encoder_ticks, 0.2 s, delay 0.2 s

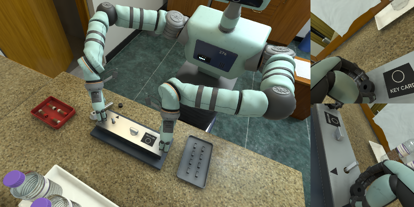R joints 96 80 -81 94 117 -51 4, 625 -262 82, -1 -1 -100, 75 66 -1, 22, tips 13 23 104, 20 57 105, 5 57 105. L joints 115 30 -89 88 103 -112 151, 596 0 83, 0 0 -100, -86 -51 0, 22, tips 14 -22 104, 20 -57 105, 6 -57 105. Torso joints 117. Base. Camera 852 72 646, -56 -27 -79, -52 85 8
3145,2955,1122,3118,3378,1467,2097,22,13,23,104,20,57,105,5,57,105,3359,2393,1040,3045,3223,768,3763,22,14,-22,104,20,-57,105,6,-57,105,117,0,0,2048

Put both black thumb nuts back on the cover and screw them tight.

3261,2922,1000,3254,2986,1259,3093,7,14,31,102,19,52,104,5,52,104,3205,2541,1200,3178,2974,1107,3060,6,13,-33,102,20,-52,104,6,-52,104,117,0,0,2048
